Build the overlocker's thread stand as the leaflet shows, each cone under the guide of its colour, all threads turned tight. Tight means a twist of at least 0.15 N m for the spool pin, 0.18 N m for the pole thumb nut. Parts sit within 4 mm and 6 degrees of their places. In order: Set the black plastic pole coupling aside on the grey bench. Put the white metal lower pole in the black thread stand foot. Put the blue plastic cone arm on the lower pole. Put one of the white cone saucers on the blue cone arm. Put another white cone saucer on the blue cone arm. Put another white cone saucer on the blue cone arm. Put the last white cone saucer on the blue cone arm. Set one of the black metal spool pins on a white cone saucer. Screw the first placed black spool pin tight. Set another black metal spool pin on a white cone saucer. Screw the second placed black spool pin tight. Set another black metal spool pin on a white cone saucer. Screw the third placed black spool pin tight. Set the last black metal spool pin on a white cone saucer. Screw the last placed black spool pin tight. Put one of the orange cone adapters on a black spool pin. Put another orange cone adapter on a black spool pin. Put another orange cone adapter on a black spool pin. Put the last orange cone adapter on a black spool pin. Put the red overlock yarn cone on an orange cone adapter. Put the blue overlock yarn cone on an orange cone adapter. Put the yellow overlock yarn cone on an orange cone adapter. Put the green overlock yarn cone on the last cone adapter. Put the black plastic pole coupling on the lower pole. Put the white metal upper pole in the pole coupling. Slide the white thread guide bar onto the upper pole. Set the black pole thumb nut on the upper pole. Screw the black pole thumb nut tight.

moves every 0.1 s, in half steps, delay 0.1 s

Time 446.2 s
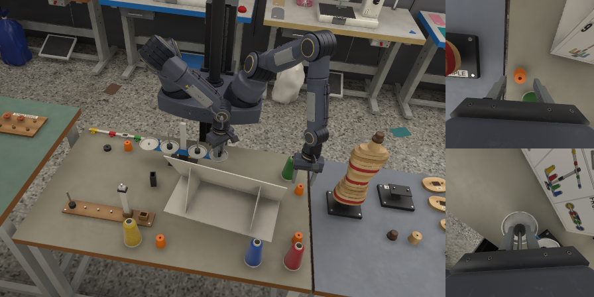C545 R512755502500600500423500436023e456642504 L597760472498599486401500514060e586630509

R499500502500600500500
R499500502500608500500
R497498501500610500500
R499498502500608500500
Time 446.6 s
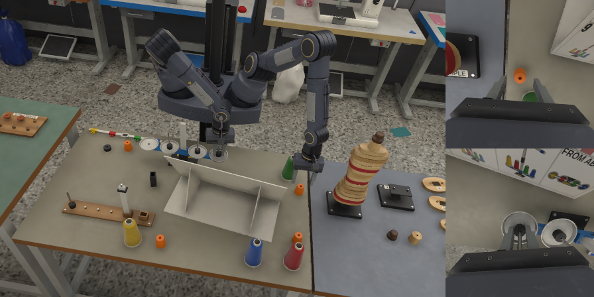C545 R512756502500600500400500500023e461637507 L597760472498599486401500514060e586630509

R499500502499610502500
R499500502499608502500
R499498502500610500500
R497498501500612500500
